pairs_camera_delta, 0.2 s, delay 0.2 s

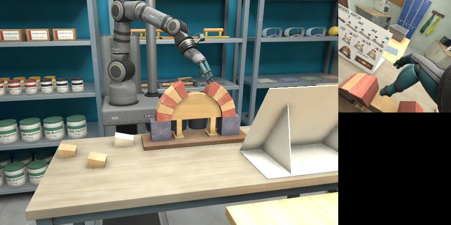R 133 -125 944, 37 86 34, 19 28 -94, 70, tips 13 -3 105, 18 80 105, 4 81 105. Base. Camera 423, -1 -95 -30

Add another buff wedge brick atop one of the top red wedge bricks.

position x=-63 y=+75 z=-71 rotation rx=-0.1 ry=+1.4 rz=+0.2 grip=-1 thumb thumb_x=+0 thumb_y=+0 thumb_z=+0 index index_x=+0 index_y=+0 index_z=+0 middle middle_x=+0 middle_y=+0 middle_z=+0 | base forward=+0 left=+0 turn_left=+0.0
